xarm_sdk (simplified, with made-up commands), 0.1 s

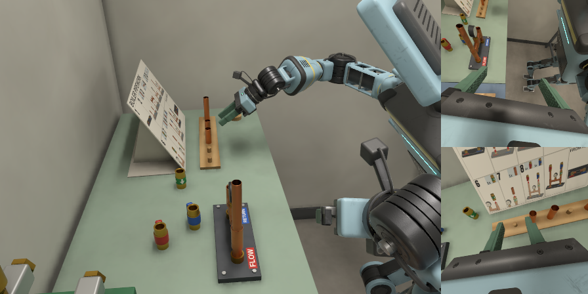R 632 -407 137, 78 3 -62, 2 -100 -1, 44. L 417 288 309, -8 -74 -67, -99 10 0, 110. Base. Camera 620 707 698, 2 -86 -52, -100 0 -3
right.set_servo_cartesian([631.6, -407.2, 137.0, -178.9, -51.4, 0.6])
right.set_gripper_position(343)
left.set_servo_cartesian([417.5, 288.0, 309.1, -179.8, -48.3, -96.1])
left.set_gripper_position(850)
base.move(0.0, 0.0, 0.0)

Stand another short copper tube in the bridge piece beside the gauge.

right.set_servo_cartesian([654.7, -441.9, 117.1, -179.3, -50.7, -2.2])
left.set_servo_cartesian([417.5, 288.0, 309.3, -179.9, -48.3, -96.1])
base.move(0.1, -0.1, 0.0)
